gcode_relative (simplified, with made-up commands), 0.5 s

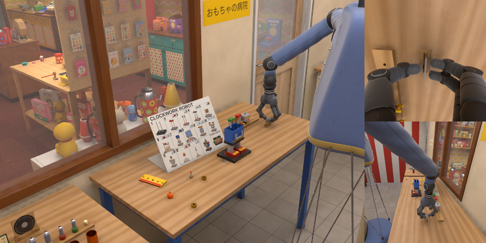R 509 -656 39, 0 0 -100, -95 32 0, 17, tips 0 -21 158, 15 19 160, -15 19 160. Base. Camera 20 1373 1000, 43 -80 -42, -89 -46 -5

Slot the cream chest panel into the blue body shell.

G91 G1 X0.1 Y-0.1 Z-0.5 A0.0 B0.0 C0.0 S4.9
M100 (thumb) 0.0 7.4 -0.3
M100 (index) 0.0 -7.4 -0.6
M100 (middle) 0.0 -7.0 -0.1
